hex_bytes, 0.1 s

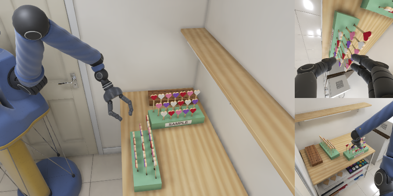R -132 824 908, 48 77 -41, 87 -37 34, 43, tips 0 -34 177, 15 32 178, -15 32 178. Base. Camera 1119, 0 61 79, 100 0 0

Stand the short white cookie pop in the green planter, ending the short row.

7CF7F57CE800800800B59800800800800800800800800800800800800
